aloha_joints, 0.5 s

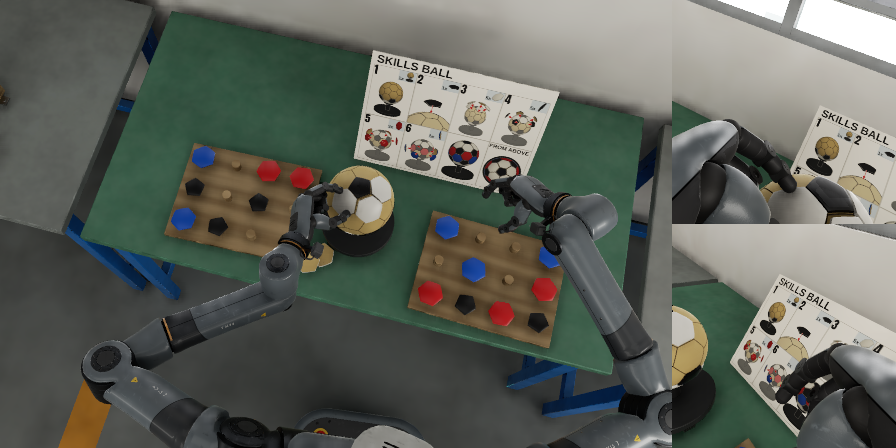R joints 48 71 -32 104 95 -62 24, 614 -199 1051, -16 39 -91, 93 37 0, 40, tips 17 7 124, 27 85 125, 6 44 75, -13 40 67. L joints 31 74 -51 128 -2 -42 147, 597 125 1024, 49 -71 -51, -85 -51 -10, 20, tips 16 -21 123, 26 -71 125, 6 -45 66, -13 -42 59. Torso joints 629. Base. Camera 103 66 2334, 32 4 -95, 13 -99 0
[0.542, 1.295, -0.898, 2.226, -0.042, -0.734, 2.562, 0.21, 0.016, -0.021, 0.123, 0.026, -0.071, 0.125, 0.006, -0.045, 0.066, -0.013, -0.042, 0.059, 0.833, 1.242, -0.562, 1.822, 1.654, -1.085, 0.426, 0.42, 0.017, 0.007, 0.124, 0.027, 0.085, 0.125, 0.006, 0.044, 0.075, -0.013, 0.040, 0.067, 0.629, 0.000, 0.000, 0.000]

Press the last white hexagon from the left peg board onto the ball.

[0.539, 1.300, -0.894, 2.230, -0.039, -0.734, 2.562, 0.05, 0.017, -0.028, 0.122, 0.026, -0.064, 0.123, 0.006, -0.045, 0.064, -0.013, -0.043, 0.058, 0.834, 1.242, -0.562, 1.822, 1.654, -1.085, 0.426, 0.42, 0.017, 0.007, 0.123, 0.027, 0.085, 0.125, 0.006, 0.044, 0.075, -0.013, 0.040, 0.067, 0.629, 0.000, 0.000, 0.000]
